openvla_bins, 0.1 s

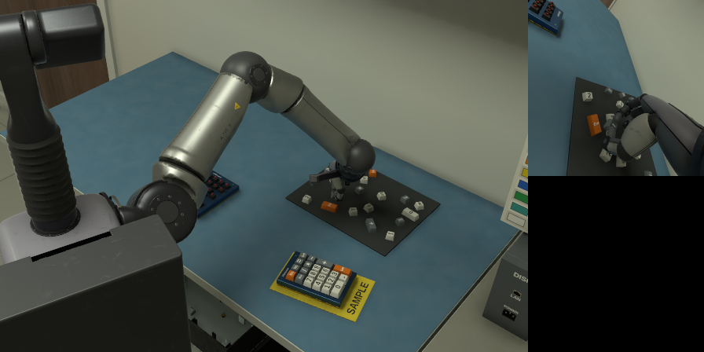R 162 41 1452, 0 79 62, -9 -62 78, 5, tips 15 26 90, 16 50 92, 5 37 57, -9 35 52. Base. Camera 1787, 1 -78 -62

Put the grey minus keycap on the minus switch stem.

121 127 129 128 116 119 6 128 128 128 128 128 128 128 128 128 128 128 128 128 128 128
